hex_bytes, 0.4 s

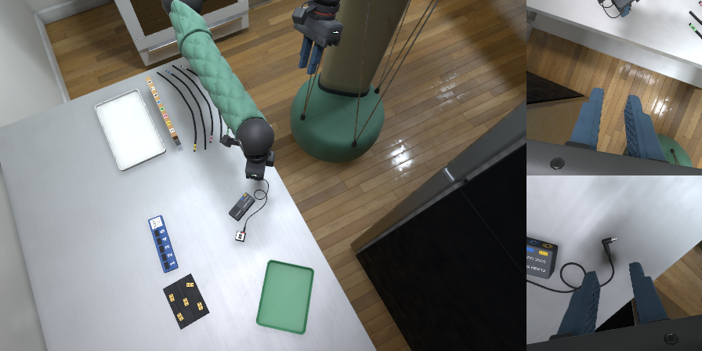R -11 949 390, 2 100 0, 14 0 99, 30. L 110 710 571, -16 89 -42, -56 27 78, 22. Camera 1002, 0 93 37, 100 0 0

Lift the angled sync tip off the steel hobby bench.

7D07DB8237F18337B1B9A80782F8177DB7FE823CC3
